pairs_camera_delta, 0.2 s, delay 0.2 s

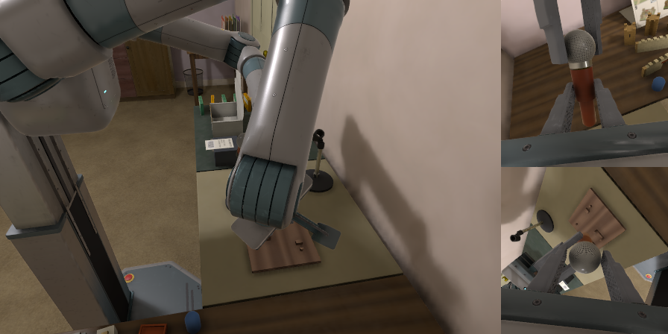R 54 96 572, 15 27 95, -66 74 -11, 57. L 63 110 630, 7 95 -32, -99 11 12, 32. Base. Camera 1494, 0 -81 -58

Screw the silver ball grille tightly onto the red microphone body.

R: position x=+0 y=+0 z=-1 rotation rx=-8.0 ry=-14.6 rz=-52.0 | L: position x=+0 y=-1 z=+0 rotation rx=-0.1 ry=+0.0 rz=+0.0 grip=-30 | base forward=+0 left=+0 turn_left=+0.0
